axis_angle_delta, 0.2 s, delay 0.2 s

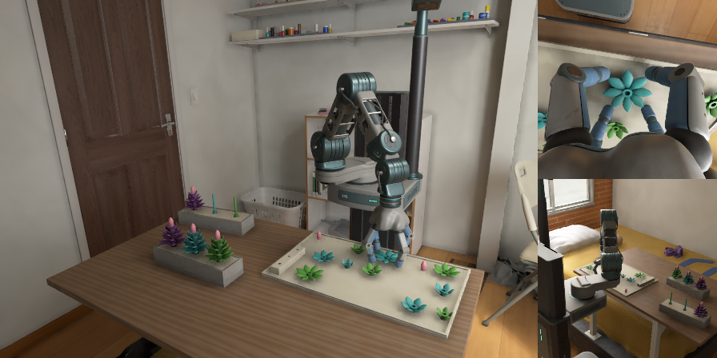R 417 230 29, 0 0 -100, 59 80 0, 83, tips 0 -51 157, 51 0 158, 0 51 158, -51 0 158. Base. Camera 1450 539 601, -78 -55 -30, -57 82 -4

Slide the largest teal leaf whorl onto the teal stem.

position: 0.1 -0.6 2.2; gripper: 6.8; thumb: 0.0 0.3 -0.1; index: -0.5 0.0 -0.1; middle: 0.0 -0.6 -0.1; ring: 0.5 0.0 -0.1
base: 0.0 0.0 0.0
